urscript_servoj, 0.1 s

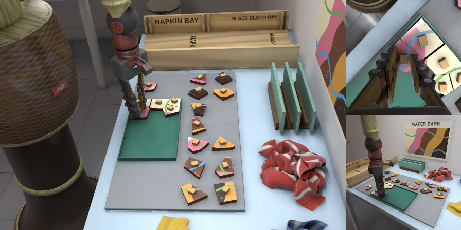R joints -13 24 48 105 0 3 -146, 404 90 51, 0 0 -100, 34 94 0, 22. Torso joints 372. Camera 970 -654 768, -40 66 -64, 89 45 -9
servoj([-0.2356, 0.4113, 0.8331, 1.8412, -0.0071, 0.0517, -2.5540])
rq_move(213)
set_torso([0.372])

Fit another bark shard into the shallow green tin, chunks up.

servoj([-0.2249, 0.3771, 0.8176, 1.8598, 0.0170, 0.0720, -2.5496])
